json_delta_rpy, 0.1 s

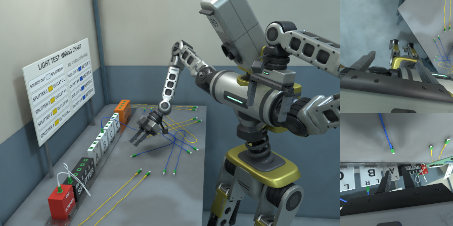R 323 -402 75, 82 6 -57, -8 100 0, 30. L 158 176 387, 8 -5 -100, -1 -100 5, 110. Base. Camera 792 742 726, -46 -80 -39, -86 51 -3

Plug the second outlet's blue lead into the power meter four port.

{"right": {"position": {"x": -0.4, "y": 0.6, "z": -8.0}}}
